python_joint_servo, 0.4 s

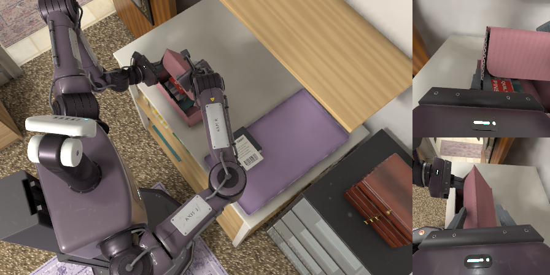R joints 89 -15 -91 64 -45 7 -115, 442 342 189, 0 69 -72, 96 20 20, 69. L joints 147 69 130 126 71 -31 -100, 399 453 112, 91 20 -36, 21 -98 0, 2. Torso joints 687. Base. Camera 210 -328 1312, 15 34 -93, 91 -42 0
right.servo_j([1.549, -0.259, -1.594, 1.113, -0.793, 0.127, -2.011])
right.gripper.move(0.069)
left.servo_j([2.573, 1.206, 2.268, 2.204, 1.234, -0.549, -1.739])
left.gripper.move(0.002)
torso.move(0.687)
base.move(0.000, 0.000, 0.000)

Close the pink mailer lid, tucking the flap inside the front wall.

right.servo_j([1.552, -0.236, -1.588, 1.195, -0.800, 0.073, -1.979])
right.gripper.move(0.045)
left.servo_j([2.577, 1.192, 2.264, 2.211, 1.223, -0.561, -1.719])
left.gripper.move(0.022)
